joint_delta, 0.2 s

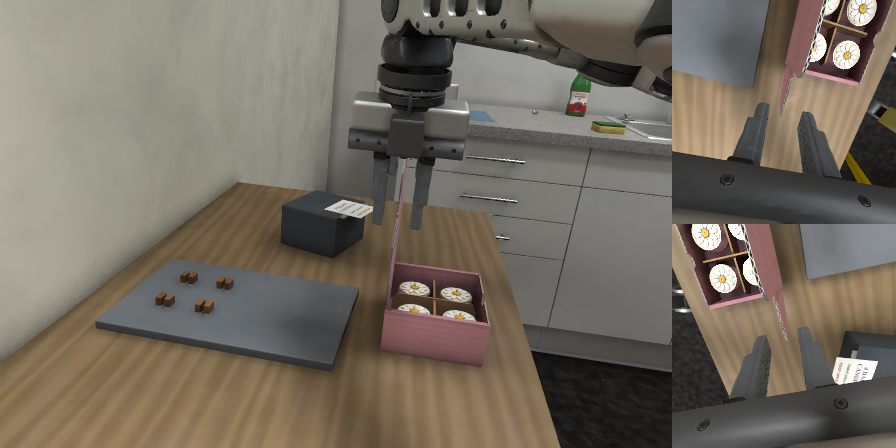R joints 104 5 -99 44 -69 93 -67, 568 -43 192, -3 10 -99, 96 28 0, 27. L joints 114 33 -109 82 -66 83 -29, 511 156 192, 3 -10 -99, -96 -28 0, 29. Torso joints 364. Base. Camera 348 676 374, 38 -86 -35, -90 -43 7

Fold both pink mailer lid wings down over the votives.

R485507496523493480511491 L484502495510488481502495
